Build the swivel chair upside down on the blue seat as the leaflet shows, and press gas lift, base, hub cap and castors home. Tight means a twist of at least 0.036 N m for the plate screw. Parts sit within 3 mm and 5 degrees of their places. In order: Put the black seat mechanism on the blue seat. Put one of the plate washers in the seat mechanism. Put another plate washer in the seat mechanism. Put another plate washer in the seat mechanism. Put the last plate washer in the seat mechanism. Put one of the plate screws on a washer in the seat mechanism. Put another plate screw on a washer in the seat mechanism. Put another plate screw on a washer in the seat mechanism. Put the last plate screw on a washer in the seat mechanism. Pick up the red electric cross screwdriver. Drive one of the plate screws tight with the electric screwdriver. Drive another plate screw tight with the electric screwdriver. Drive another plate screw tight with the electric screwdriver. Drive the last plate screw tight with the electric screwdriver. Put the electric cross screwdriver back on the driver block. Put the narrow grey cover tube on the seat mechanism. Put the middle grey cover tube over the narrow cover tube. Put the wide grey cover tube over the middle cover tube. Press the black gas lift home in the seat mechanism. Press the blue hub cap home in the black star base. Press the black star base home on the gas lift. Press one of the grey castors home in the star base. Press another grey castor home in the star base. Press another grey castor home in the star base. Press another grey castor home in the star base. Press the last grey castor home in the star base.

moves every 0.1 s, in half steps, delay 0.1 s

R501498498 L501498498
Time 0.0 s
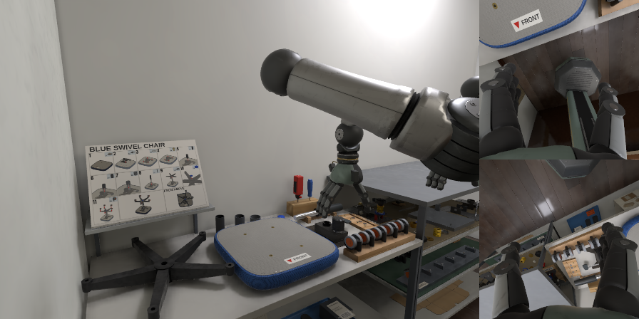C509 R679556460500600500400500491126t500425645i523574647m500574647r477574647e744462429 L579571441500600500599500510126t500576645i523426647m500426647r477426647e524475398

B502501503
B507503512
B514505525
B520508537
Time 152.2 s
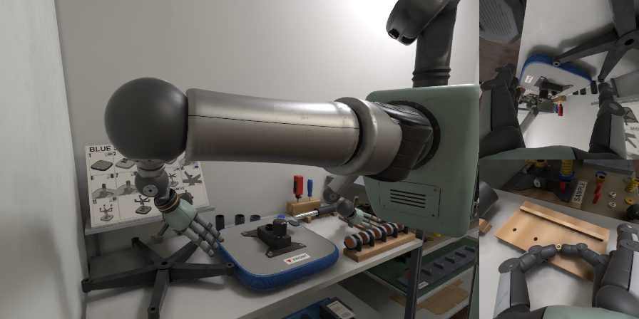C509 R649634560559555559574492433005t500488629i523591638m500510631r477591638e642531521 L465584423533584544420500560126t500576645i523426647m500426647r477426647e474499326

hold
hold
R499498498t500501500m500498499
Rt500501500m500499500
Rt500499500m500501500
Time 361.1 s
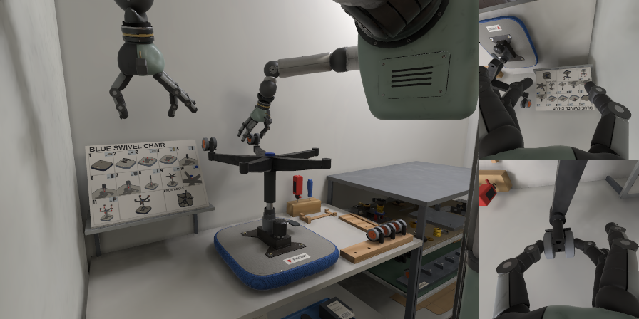C509 R518522561478590538411498454042t500469644i523578645m500529646r477577645e605444523 L446494400492593536403502475086t500552645i523397629m500449647r477397629e479427306

R503530497
R503532497
Rt500529490m500458481
R504532499
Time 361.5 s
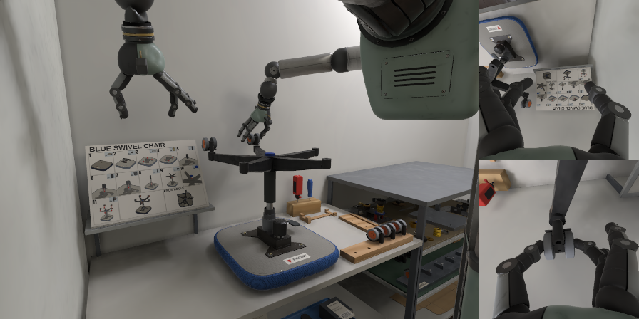C509 R518523561478589539411498454042t500469644i523578645m500528645r477577645e605445523 L446494400492593536403502475086t500552645i523397629m500449647r477397629e479427306

Rt500531489m500457480
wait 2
R504526499
R504520499
R504512499
R504502499498500499500
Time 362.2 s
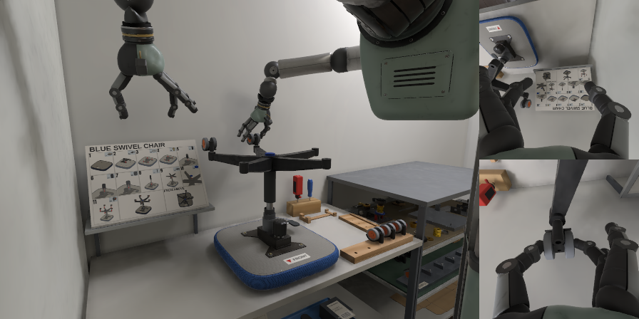C509 R518522561478590539411498454042t500469644i523578645m500528645r477577645e605445522 L446495400492593536403502475086t500552645i523397629m500449647r477397629e479427306

R504496499
R504494499
R504492499
hold
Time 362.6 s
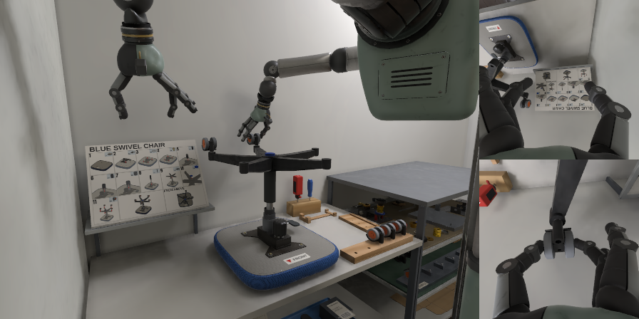C509 R518522561479590538411498454042t500469644i523578645m500529646r477577645e605445523 L445495401493593536403502474086t500552645i523397629m500449647r477397629e479427306

R502494499
hold
Rt500523493m500466487
Rt500508498m500488497
Rt500499500m500500501
Rm500501500
Rt500499500
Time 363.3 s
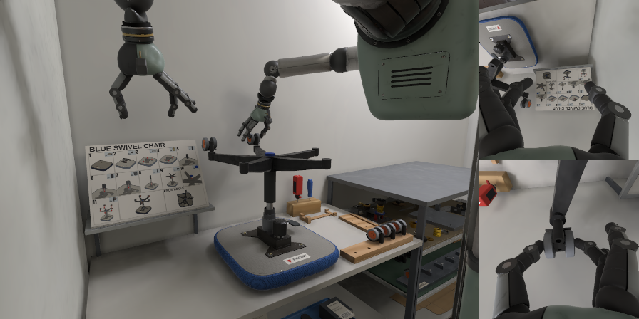C509 R518522561479590538411498454046t500467644i523578645m500531647r477577645e605444523 L446494401493593536403502475086t500552645i523397629m500449647r477397629e479427306

hold
Rt500497500i500503499m500502500r500503499
Rt500493500i500510495m500506500r500510495
Rt500492500i500514492m500508500r500514493
Rt500495500i500516489m500505500r500517490
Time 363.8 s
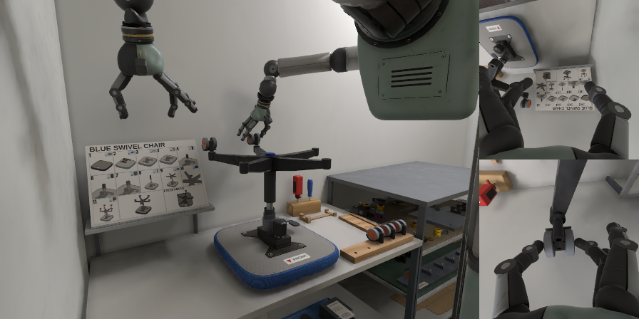C509 R518521561479590538411498454051t500465644i523582644m500534647r477580643e605444522 L446494401493593536403502475086t500552645i523397629m500449647r477397629e479427306

Ri500514490m500502500r500514490
Ri500510492r500511492
Ri500506495
Rt500500501i500504497r500504497
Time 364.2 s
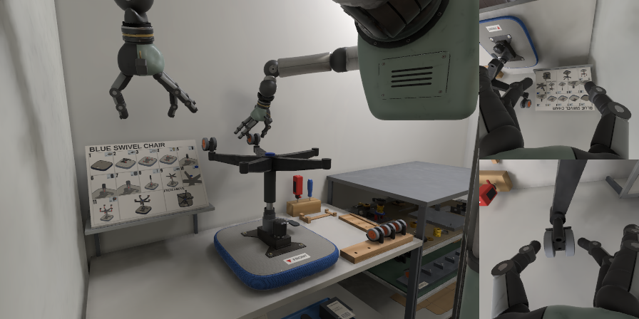C509 R518521561479590538411498454060t500460644i523599632m500538646r477598632e605444523 L446494401493593536403502475086t500552645i523397629m500449647r477397629e479427306

Re494522502
Re497538503
R504500499e495542503
Re494536502 Le497500505
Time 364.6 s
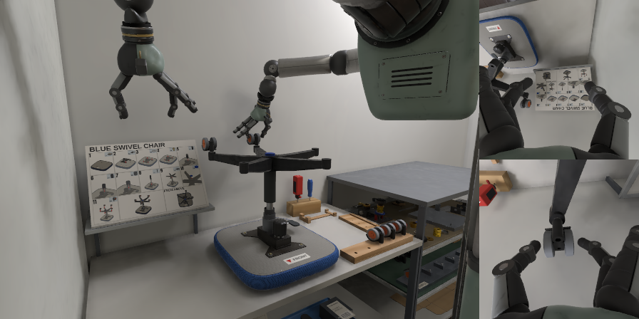C509 R518521561479590538411498454060t500460645i523603629m500538646r477602629e605448523 L446494401493593536403502475086t500552645i523397629m500449647r477397629e479427306

Re496536499
R504498499
R502490499
R506486498
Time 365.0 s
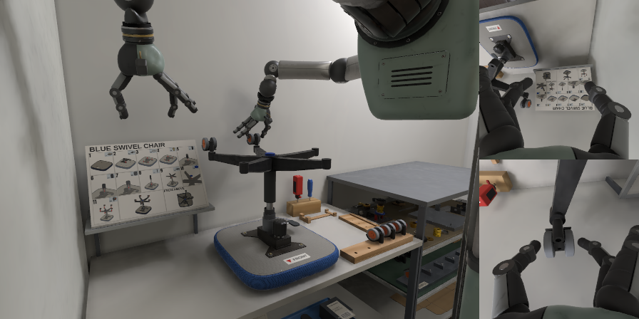C509 R518521561479590538411498454060t500460645i523603629m500538646r477602629e605455523 L446494401493593536403502475086t500552645i523397629m500449647r477397629e479427306

R517478494499500502500e518484504 Le499498504
R538476488496498507500e546478509
R566478483490496511500
R591482476487496514500
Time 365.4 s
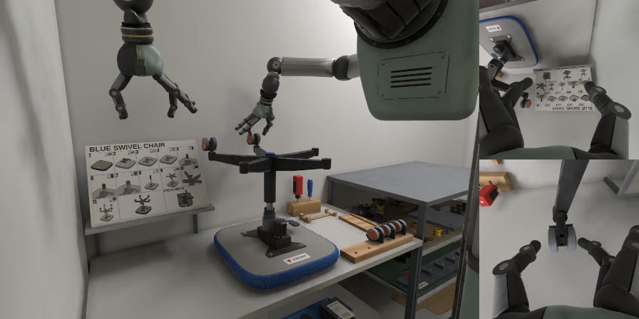C509 R522518560477590537411496454060t500460645i523603629m500538646r477602629e611452524 L445495401493593536403502475086t500552645i523397629m500449647r477397629e479428306

R612486471484496517500
R621494466484494517500
R621498466486494516500
R621500464488496516500
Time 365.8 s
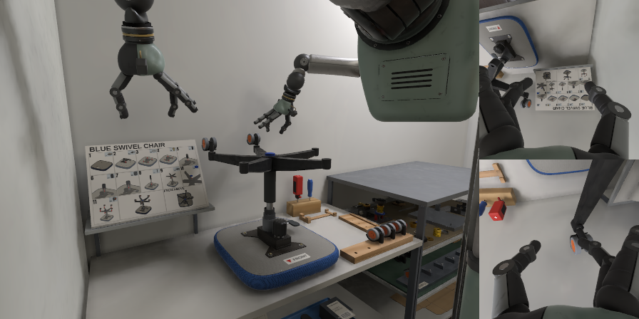C509 R544515554465590526414481452060t500460645i523603629m500538646r477602629e641454524 L446494401492593536403502475086t500552645i523397629m500449647r477397629e479428306

R620504462487496514500
R618510463488496511500
R618516463490496509500
R616524461491498506500
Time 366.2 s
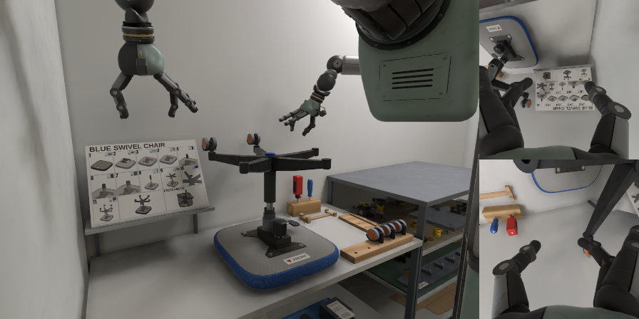C509 R570516546455588517419468452060t500460645i523603629m500538646r477602629e673454511 L446494401493593536403502475086t500552645i523397629m500449647r477397629e479428306

R614532462493498506500
R606540462495498505500e574492412
R601552461e563496415
R595564461498498501500e552496422
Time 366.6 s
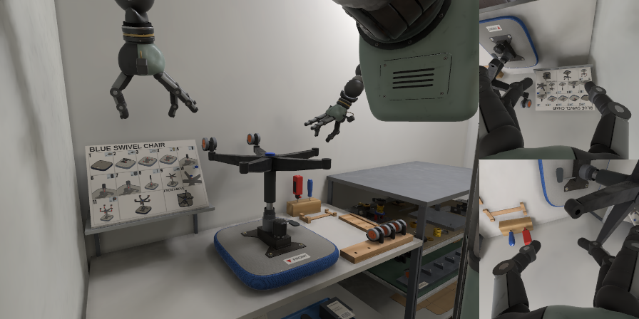C509 R595523538451586513421462452060t500460645i523603629m500538646r477602629e694452491 L446494401493593536403502475086t500552645i523397629m500449647r477397629e479427306

R588574458
R577582461499500498500
R570590461501502496500
R562596461502502493500e512502476
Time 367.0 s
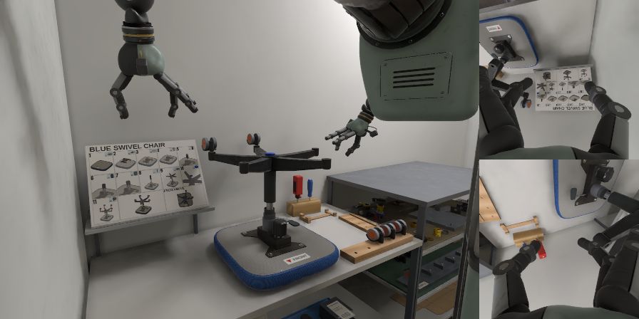C509 R614540530451586512421462452060t500460645i523603629m500538646r477602629e703450476 L446494401492593536403502475086t500552645i523397629m500449647r477397629e479427306

R554602463506502490500e506510490
R548604463508502490500e499518502
R546606461507502488500e497520511
R542606462507502488500e491526521 Le500500500
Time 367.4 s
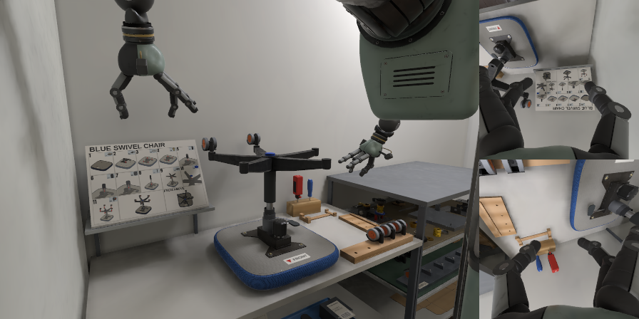C509 R627562522457589515418468452060t500460645i523603629m500538646r477602629e705452473 L446494401493593536403502475086t500552645i523397629m500449647r477397629e479427306

R539608461509504485500e483528538 Le500500500
R536598464510504485500e457506580
R531580469509502487500e429492616
R523562475508502490500e414504615
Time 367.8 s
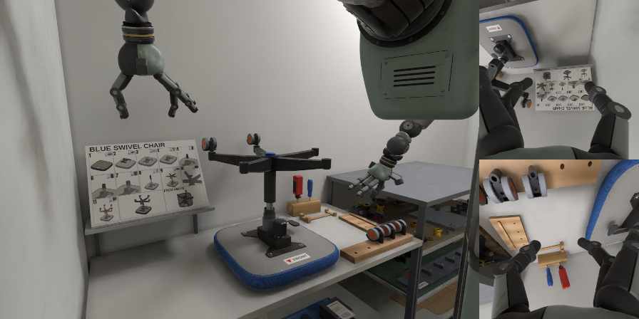C509 R635586514467592522414481452060t500460645i523603629m500538646r477602629e699456483 L446494401492593536403502475086t500552645i523397629m500449647r477397629e479427306

R519556477508504490500e415524595
R520558474510504489500
R525568471511502487500
R523566471509502487500e430578539
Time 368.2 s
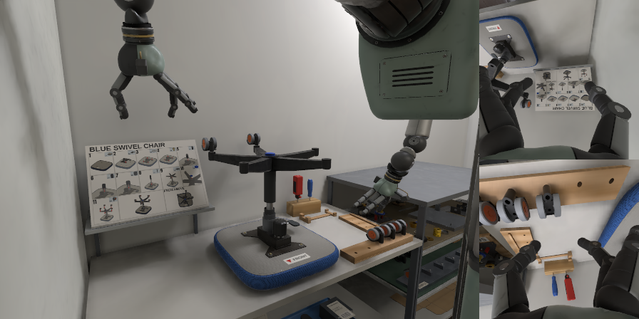C509 R640600510475593528412491453060t500460645i523603629m500538646r477602629e680461505 L446495401492593536403502475086t500552645i523397629m500449647r477397629e479427306

R515548479508504490500e460560515
R511526487e484534502
R504510493501500498500
hold
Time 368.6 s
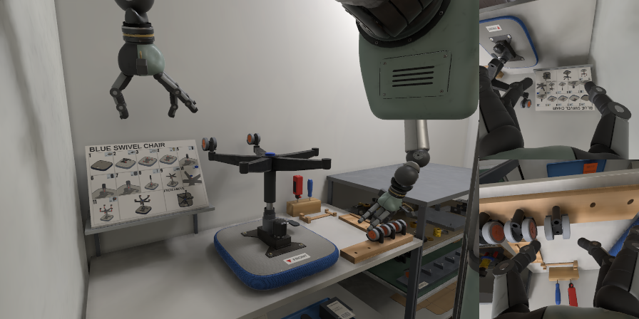C509 R644611505482593533411499454060t500460645i523603629m500538646r477602629e670474510 L446494401492593536403502475086t500552645i523397629m500449647r477397629e479427306

hold
hold
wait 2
R500500500
hold
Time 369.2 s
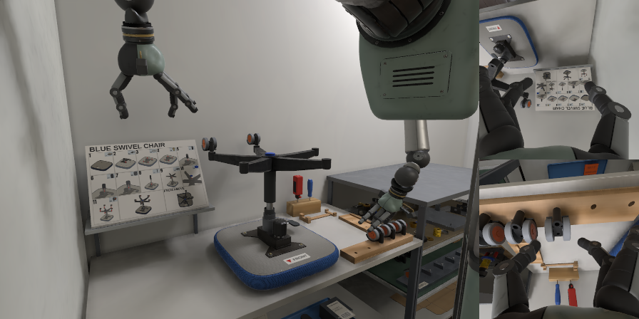C509 R644611505483593533411500454060t500460645i523603629m500538646r477602629e670474510 L446494401492593536403502475086t500552645i523397629m500449647r477397629e479427306

hold
hold
R499510498
R499522498500502500500
R502532499e491530496
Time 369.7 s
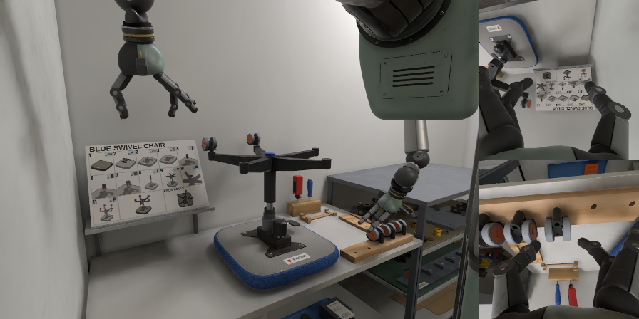C509 R644612505483593533411500454060t500460645i523603629m500538646r477602629e669475511 L446494401492593536403502475086t500552645i523397629m500449647r477397629e479427306

R504536499e492534494
R504530499e492530494
R500522500e493520496
Re497510497
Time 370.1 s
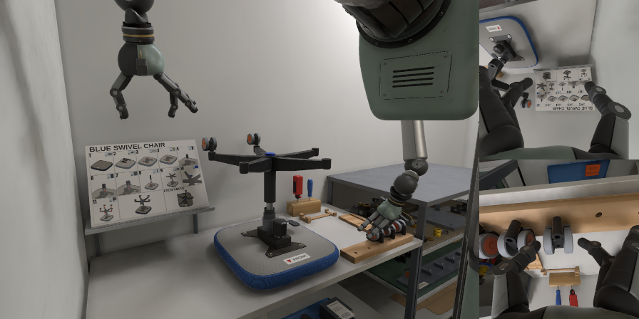C509 R644619505483593533411500455060t500460645i523603629m500538646r477602629e667482510 L446494401492593536403502475086t500552645i523397629m500449647r477397629e479427306

R501502498
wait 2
Rt500502500m500498500
Rt500505500m500495500
Rt500508500m500491500
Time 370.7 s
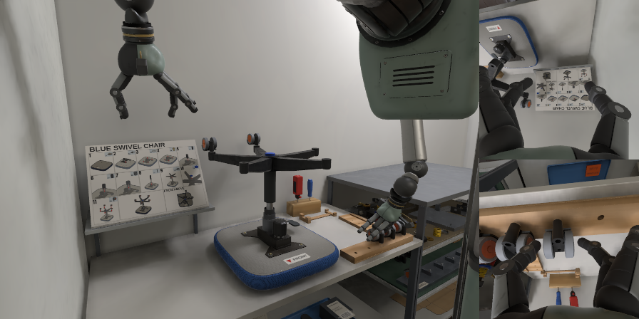C509 R644621505483593533411500455059t500461645i523603629m500537647r477602629e666483509 L446494401492593536403502475086t500552645i523397629m500449647r477397629e479427306

Rt500511500m500489500
Rt500504499m500494499
Rt500514496i500498502m500480494r500498502
R499500498t500524492i500495505m500464486r500495504
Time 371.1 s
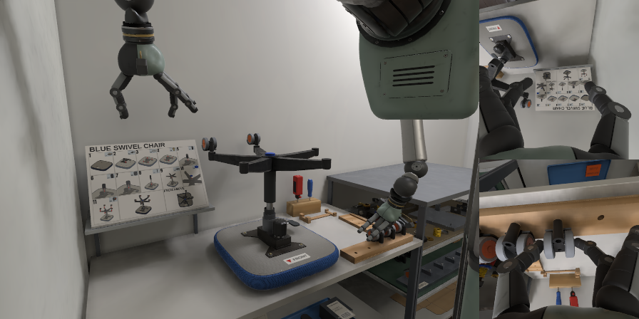C509 R644621505483593533411500455046t500467645i523603629m500530647r477602629e666483509 L446494401492593536403502475086t500552645i523397629m500449647r477397629e479427306

Rt500531488i500493506m500456479r500492506
Ri500493505r500493505
Rt500531488i500494505r500494505
Rt500530489i500493505m500457480r500493504
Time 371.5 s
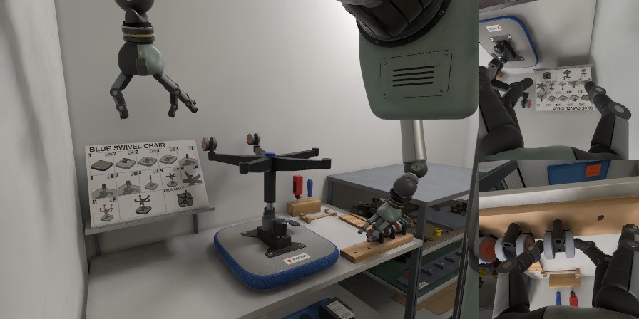C509 R644621505483593533411500455042t500469644i523595636m500529646r477594636e666483509 L446494401492593536403502475086t500552645i523397629m500449647r477397629e479427306

Ri500493504m500458480r500493504
Rt500529490i500496503m500458481r500493504
Rr500493504
R501494498i500503498r500493504
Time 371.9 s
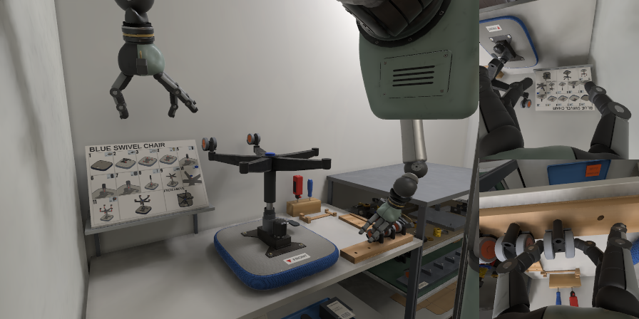C509 R644621505483593533411500455042t500469644i523587642m500529646r477587641e666483509 L446494401492593536403502475086t500552645i523397629m500449647r477397629e479427306

R501488498r500493504
R499480498e519484495
R496472493t500528490i500499500m500459481r500496501e527476493
R490468476497500497500e521476494
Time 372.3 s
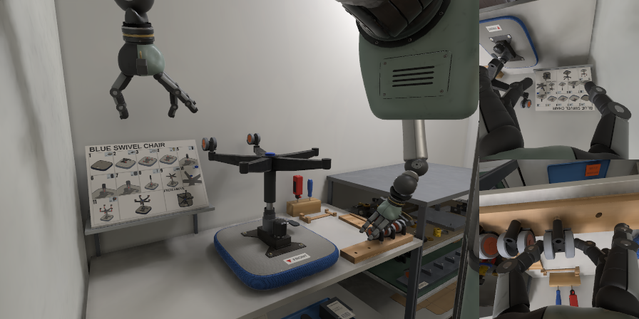C509 R644618505483593533411500455042t500469644i523589640m500529646r477579645e668481509 L446495401492593536403502475086t500552645i523397629m500449647r477397629e479427306

R476468457494502491500i500497501r500499500e512480499
R461470432491502488500i500495503e499494502
R451472416490502484500i500494503
R444470403489502482500
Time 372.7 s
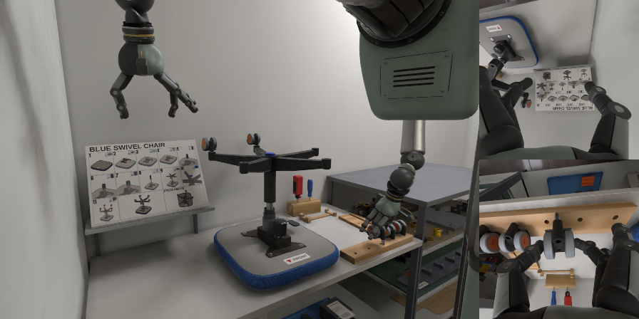C509 R638612494490595529411504455042t500469644i523585642m500529646r477578645e671477509 L446494401492593536403502475086t500552645i523397629m500449647r477397629e479427306

R442470404490502484500
R445472415490502486500i500497501
R453472432491500490500
R460474442494500491500
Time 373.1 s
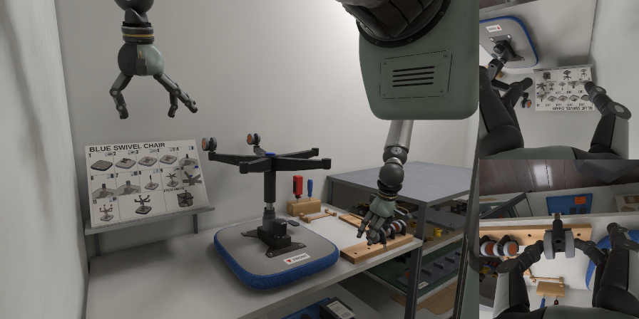C509 R626606474502598521411511456042t500469644i523580644m500529646r477578645e665483510 L446494401492593536403502475086t500552645i523397629m500449647r477397629e479427306

R464476449494502491500
R466476455496502493500e444558498
R469478461497500495500e427560496
R469478461497500495500e409566493
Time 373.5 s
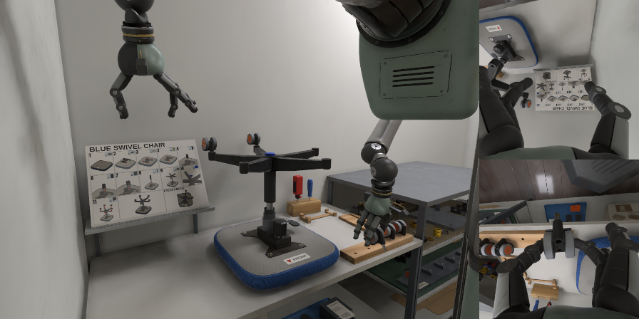C509 R617600463507598517411514456042t500469644i523578645m500529646r477578645e656493510 L446494401492593536403502475086t500552645i523397629m500449647r477397629e479427306

R470478464496500493500e402562489
R471480468e384540497
R474482472498502494500e352508512
R477480475498502494500e340486513
